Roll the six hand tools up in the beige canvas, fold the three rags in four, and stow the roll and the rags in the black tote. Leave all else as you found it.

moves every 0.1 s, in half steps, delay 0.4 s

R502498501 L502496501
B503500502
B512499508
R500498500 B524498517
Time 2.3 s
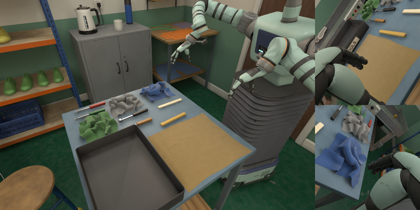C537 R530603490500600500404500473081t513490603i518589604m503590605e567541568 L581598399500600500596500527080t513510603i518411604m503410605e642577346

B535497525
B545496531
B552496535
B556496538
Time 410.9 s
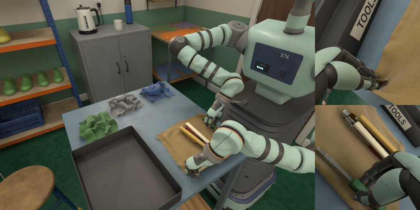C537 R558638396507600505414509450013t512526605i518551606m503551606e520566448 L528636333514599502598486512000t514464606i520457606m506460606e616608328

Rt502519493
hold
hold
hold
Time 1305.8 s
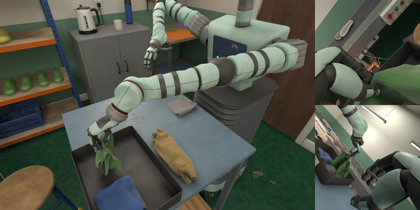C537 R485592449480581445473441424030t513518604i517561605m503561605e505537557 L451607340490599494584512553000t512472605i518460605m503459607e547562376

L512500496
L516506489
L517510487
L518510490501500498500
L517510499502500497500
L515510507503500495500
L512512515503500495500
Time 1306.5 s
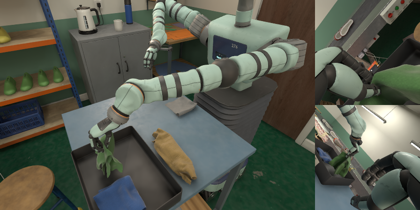C537 R485592449480581444473441424030t513518604i517561605m503561605e505537557 L452609338490599494584512553000t512472605i518460605m503459607e548561373

L513512517504500493500
L514508518504500493500
L515506521506500494500
L516506519506500494500
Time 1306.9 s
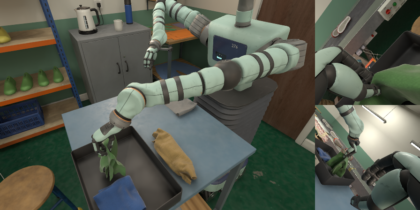C537 R485592449480581445473441424030t513518604i517561605m503561605e505537557 L455612339494600496585508553000t512472605i518461605m503459607e549562370

L515506521505500492500
L515504521505500492500
L515504521504500493500
L514502518504500493500
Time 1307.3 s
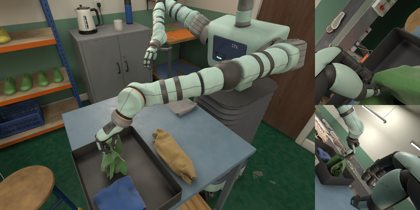C537 R485592449480581445473441424030t513518604i517561605m503561605e505537557 L456615342498600499585502553000t512472605i518461605m503459607e550562370

L514502516504500493500
L510500511
hold
hold
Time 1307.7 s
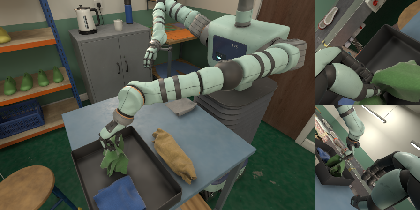C537 R485592449480581445473441424030t513518604i517561605m503561605e505537557 L459617347505600503585494553000t512472605i518461605m503459607e550561369

hold
hold
hold
L509496501
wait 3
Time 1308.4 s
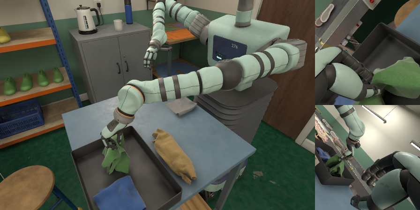C537 R485592449480581445473441424030t513518604i517561605m503561605e505537557 L459617349507600504585492553000t512472605i518461605m503459607e550561370

hold
L508490503501500498500
L512482503502500497500
L518476502502500497500
L521472504503500495500
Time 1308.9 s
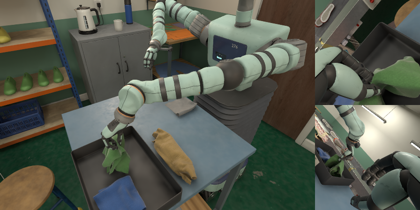C537 R485592449480581445473441424030t513518604i517561605m503561605e505537557 L460617349507600504585492553000t512472605i518461605m503459607e550561369

L521470504504500493500
L521474504505500492500e502482501
L520480505505500492500
L517484506508500491500
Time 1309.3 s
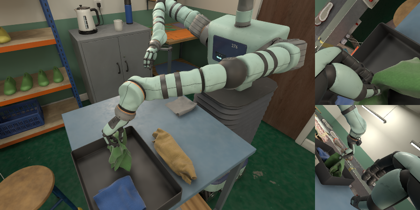C537 R485592449480581444473441424030t513518604i517561605m503561605e505537557 L462614349509599505584490553000t512472605i518461605m503459607e551558367

L517490506508500491500
L519492507506500490500
L520490505506500490500
L520492505506500490500
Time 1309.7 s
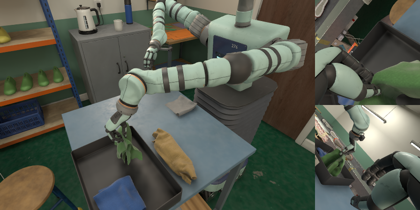C537 R485592449480581445473441424030t513518604i517561605m503561605e505537557 L465609350515598509583482552000t512472605i518461605m503459607e552554365

L517492506505500492500
L513494506504500493500
hold
L507496500
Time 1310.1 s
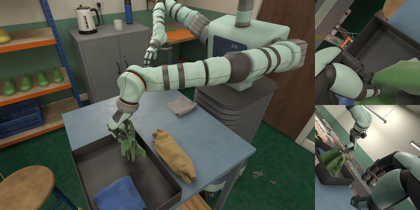C537 R485592449480581445473441424030t513518604i517561605m503561605e505537557 L469608352523596514582473551000t512472605i518461605m503459607e552553366

hold
hold
hold
hold
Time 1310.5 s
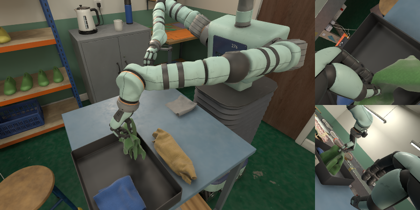C537 R485592449480581445473441424030t513518604i517561605m503561605e505537557 L470607353527595517580469550000t512472605i518461605m503459607e551553367

hold
hold
hold
hold
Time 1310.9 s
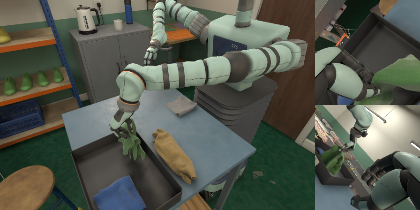C537 R485592449480581445473441424030t513518604i517561605m503561605e505537557 L470607352527595517580469550000t512472605i518461605m503459607e552553366

hold
hold
hold
hold
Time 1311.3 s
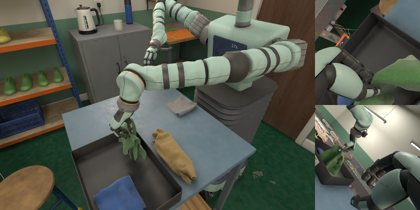C537 R485592449480581445473441424030t513518604i517561605m503561605e505537557 L470607352527595517580469550000t512472605i518461605m503459607e552553366

hold
hold
hold
L503504499499500502500
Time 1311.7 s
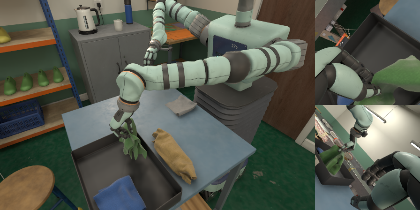C537 R485592449480581445473441424030t513518604i517561605m503561605e505537557 L470607352527595517580469550000t512472605i518461605m503459607e552553366

L501510498498500503500
L499514497497500505500
L498516496496500507500
L498516496496500507500
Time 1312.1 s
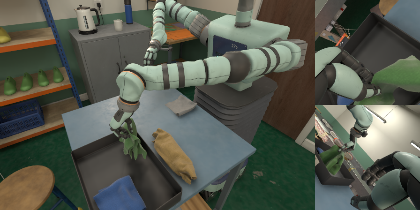C537 R485592449480581445473441424030t513518604i517561605m503561605e505537557 L470607352526595517580469551000t512472605i518461605m503459607e552553366

L496514495495500508500
L494512494495500508500
L494512494496500510500
L494514494496500510500
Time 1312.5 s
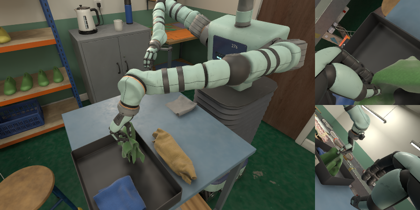C537 R485592449480581445473441424030t513518604i517561605m503561605e505537557 L469611352523596514582473551000t512472605i518461605m503459607e552555366

L494514491495500508500
L493512493494500510500
L493512493494500510500
L494510494495500508500
